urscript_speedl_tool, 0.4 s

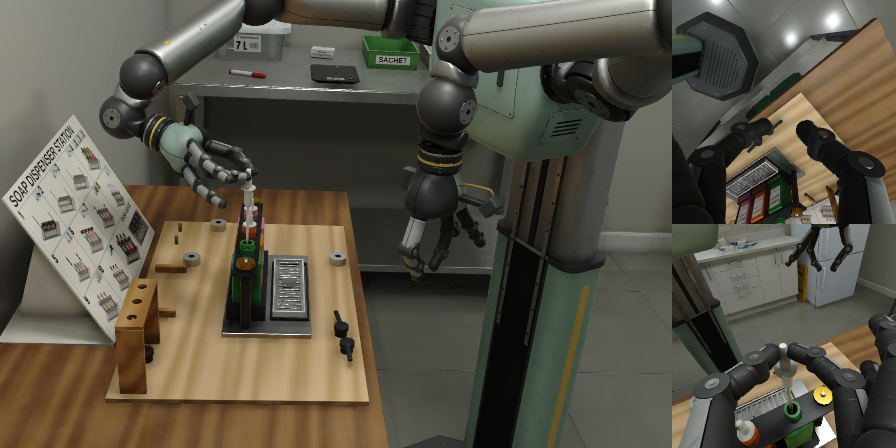R -124 480 1183, 91 26 -31, -33 2 -94, 4, tips 0 -12 145, 23 79 144, 0 9 146, -23 79 144. L 158 514 958, 0 100 0, -67 0 -74, 21, tips 0 20 145, 23 -102 129, 0 -19 147, -23 -103 129. Base. Camera 764, 3 43 90, 100 -6 0

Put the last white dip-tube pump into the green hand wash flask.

speedl(in_tool([-0.108, 0.002, 0.029, 0.00, 0.01, -0.02]), a=5) # right
rq_move(255) # right
set_thumb([0.000, 0.000, 0.000]) # right
set_index([0.000, 0.000, 0.000]) # right
set_middle([0.000, 0.000, 0.000]) # right
set_ring([0.000, 0.000, 0.000]) # right
speedl(in_tool([0.000, 0.000, 0.000, 0.00, 0.00, 0.00]), a=5) # left
rq_move(211) # left
set_thumb([0.000, 0.000, 0.000]) # left
set_index([0.000, 0.000, 0.000]) # left
set_middle([0.000, 0.000, 0.000]) # left
set_ring([0.000, 0.000, 0.000]) # left
set_base([0.000, 0.000, 0.000])
